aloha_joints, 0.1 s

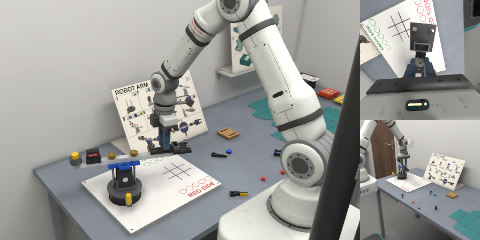R joints -8 30 113 1 37 111, 541 68 201, 0 1 -100, -97 24 1, 24. Torso joints 582. Base. Camera -296 705 827, 68 -57 -45, -63 -77 2
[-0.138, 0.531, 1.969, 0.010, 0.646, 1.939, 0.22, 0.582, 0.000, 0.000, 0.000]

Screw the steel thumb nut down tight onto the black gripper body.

[-0.134, 0.531, 1.976, 0.025, 0.631, 2.445, 0.01, 0.582, 0.000, 0.000, 0.000]
